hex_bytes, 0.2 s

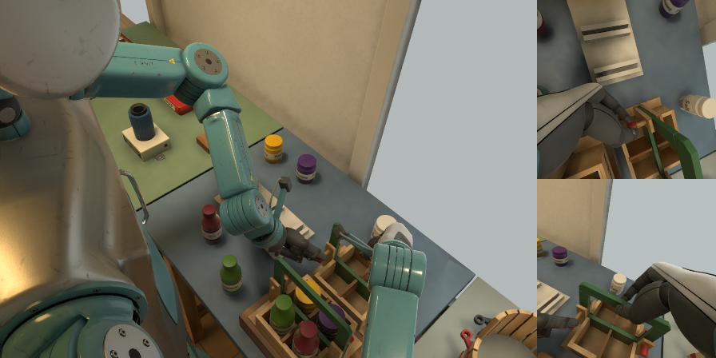R 196 675 425, -26 91 31, 75 -1 66, 0, tips 16 38 124, 16 55 125, 6 45 63. L 111 755 459, 89 42 -20, 32 -87 -38, 3, tips 15 -33 125, 16 -59 126, 6 -45 62. Base. Camera 831, 1 75 67, 100 -1 0

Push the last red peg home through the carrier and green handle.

800800800800800800FFF80080080080080080080080080082A7F5820800800800FFF800800800800800800800800800800800800
